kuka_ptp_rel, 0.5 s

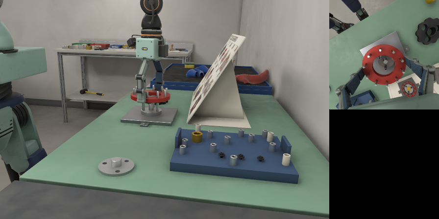R joints -34 37 -15 112 15 33 22, 448 169 922, 0 -1 -100, 21 98 -1, 127. Torso joints 437. Base. Camera 623 -682 1137, -14 95 -29, 99 15 2

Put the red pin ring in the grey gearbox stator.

PTP_REL {A1 0.25, A2 1.43, A3 0.49, A4 -0.99, A5 0.49, A6 -0.16, A7 0.19}
GRIP(117.1)
